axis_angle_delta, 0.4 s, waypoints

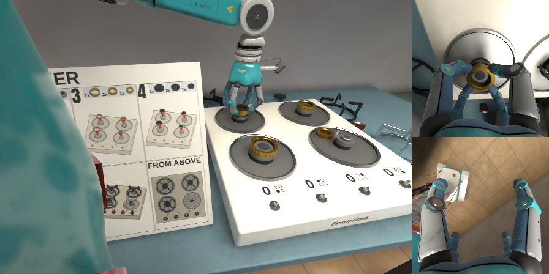R 304 -368 347, 1 1 -100, -49 -87 -1, 126, tips 0 -73 123, 72 0 123, 0 72 123, -72 0 123. L 481 356 99, -1 0 -100, 25 -97 0, 39, tips 0 27 122, 26 0 121, 0 -26 121, -26 0 122. Base. Head 52 38. Camera 130 68 340, 49 62 -61, 78 -62 0

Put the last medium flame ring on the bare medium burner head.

right position: 0.0 0.0 0.0
left position: 0.0 0.0 -0.5; gripper: 2.5; thumb: 0.0 -3.1 -1.9; index: -4.2 0.0 -3.1; middle: 0.0 4.2 -3.1; ring: 4.2 0.0 -3.2
base: 0.0 0.0 0.0
head: -0.1 0.0
